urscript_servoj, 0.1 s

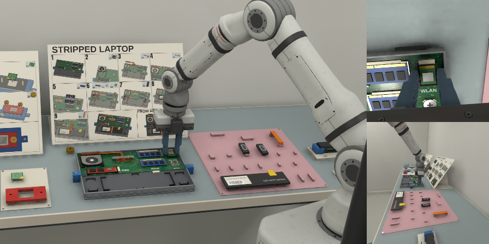R joints -17 46 93 1 41 30, 621 168 32, -1 0 -100, -25 -97 0, 25. Torso joints 493. Base. Camera -715 975 923, 75 -47 -46, -49 -87 8
servoj([-0.2886, 0.8079, 1.6164, 0.0103, 0.7228, 0.5314])
rq_move(198)
set_torso([0.493])
set_base([0.000, 0.000, 0.0000])

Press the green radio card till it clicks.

servoj([-0.2887, 0.8019, 1.6159, 0.0102, 0.7294, 0.5314])
rq_move(172)
